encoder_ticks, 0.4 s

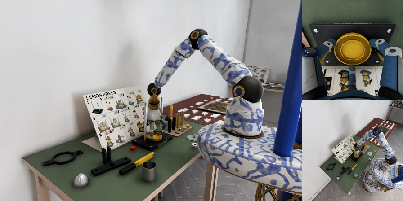R joints 35 48 30 109 -41 34 -23, 489 -83 41, 0 1 -100, 70 71 0, 91, tips 0 -54 147, 47 26 147, -46 26 147. Torso joints 585. Base. Camera 96 870 493, 38 -89 -24, -92 -40 2
2446,2597,2391,3292,1577,2435,1785,91,0,-54,147,47,26,147,-46,26,147,585,0,0,2048

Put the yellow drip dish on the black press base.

2455,2582,2402,3295,1589,2448,1775,99,0,-59,147,51,29,147,-51,29,147,585,0,0,2048
